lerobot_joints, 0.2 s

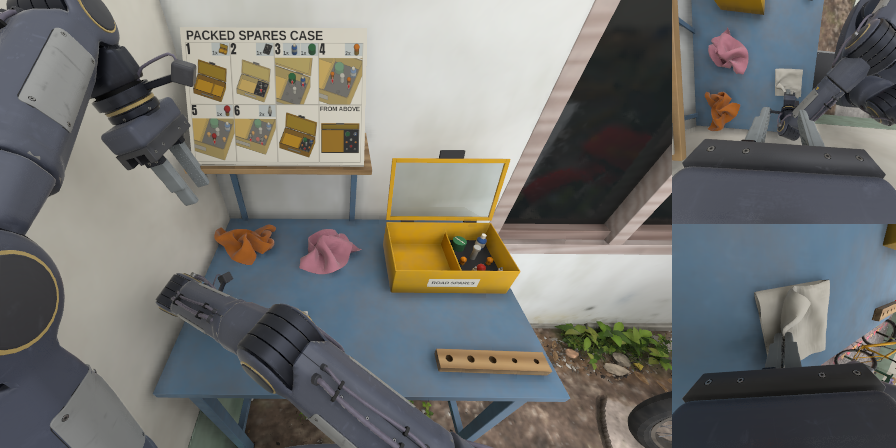R joints -59 92 -12 36 -19 100 57, 401 187 24, 2 -60 -80, 2 -80 60, 3. L joints -47 20 -59 56 15 112 -95, 430 226 443, 0 -30 -95, -100 0 0, 40. Torso joints 475. Base. Head 0 41. Camera 57 2 696, 75 0 -66, 0 -100 0
{"right_j1.pos": -59.0, "right_j2.pos": 92.1, "right_j3.pos": -12.5, "right_j4.pos": 35.6, "right_j5.pos": -18.7, "right_j6.pos": 100.0, "right_j7.pos": 57.0, "right_grip.pos": 2, "left_j1.pos": -46.5, "left_j2.pos": 20.0, "left_j3.pos": -59.2, "left_j4.pos": 56.2, "left_j5.pos": 15.4, "left_j6.pos": 111.9, "left_j7.pos": -95.1, "left_grip.pos": 37, "t1.pos": 474.8, "forward.pos": 0.0, "left.pos": 0.0, "turn_left.pos": 0.0, "pan.pos": 0.1, "tilt.pos": 41.4}

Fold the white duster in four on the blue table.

{"right_j1.pos": -59.0, "right_j2.pos": 91.5, "right_j3.pos": -12.4, "right_j4.pos": 36.5, "right_j5.pos": -18.5, "right_j6.pos": 99.4, "right_j7.pos": 57.1, "right_grip.pos": 0, "left_j1.pos": -46.5, "left_j2.pos": 20.0, "left_j3.pos": -59.2, "left_j4.pos": 56.2, "left_j5.pos": 15.4, "left_j6.pos": 111.9, "left_j7.pos": -95.1, "left_grip.pos": 37, "t1.pos": 474.8, "forward.pos": 0.0, "left.pos": 0.1, "turn_left.pos": 0.0, "pan.pos": 0.0, "tilt.pos": 41.3}
